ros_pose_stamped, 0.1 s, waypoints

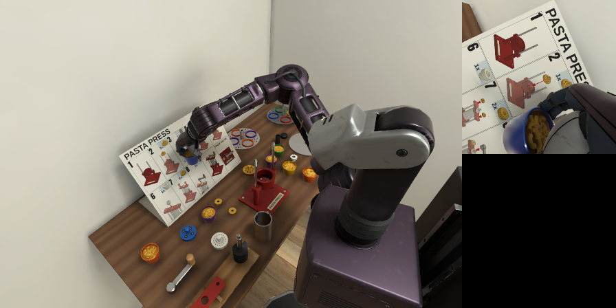R 547 -208 211, 2 -26 -96, 100 7 0, 43, tips 14 10 104, 20 67 105, 5 65 105, -8 35 47, -18 35 43. Base. Camera 117 272 739, 38 -66 -65, -90 -44 -8
pose: {position: {x: 0.5465, y: -0.2081, z: 0.2114}, orientation: {x: 0.677, y: 0.724, z: -0.091, w: 0.097}}
gripper: {position: 0.0435}
thumb: {thumb_x: 0.0138, thumb_y: 0.0102, thumb_z: 0.1045}
index: {index_x: 0.0200, index_y: 0.0671, index_z: 0.1053}
middle: {middle_x: 0.0052, middle_y: 0.0655, middle_z: 0.1054}
ring: {ring_x: -0.0082, ring_y: 0.0352, ring_z: 0.0471}
little: {little_x: -0.0184, little_y: 0.0349, little_z: 0.0425}
base: {forward: 0.0000, left: 0.0000, turn_left: 0.000}

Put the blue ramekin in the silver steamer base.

pose: {position: {x: 0.5465, y: -0.2108, z: 0.2111}, orientation: {x: 0.677, y: 0.725, z: -0.087, w: 0.094}}
gripper: {position: 0.0290}
thumb: {thumb_x: 0.0138, thumb_y: 0.0292, thumb_z: 0.1015}
index: {index_x: 0.0193, index_y: 0.0556, index_z: 0.1042}
middle: {middle_x: 0.0051, middle_y: 0.0565, middle_z: 0.1031}
ring: {ring_x: -0.0082, ring_y: 0.0362, ring_z: 0.0471}
little: {little_x: -0.0181, little_y: 0.0349, little_z: 0.0425}
base: {forward: -0.0002, left: -0.0485, turn_left: -0.039}
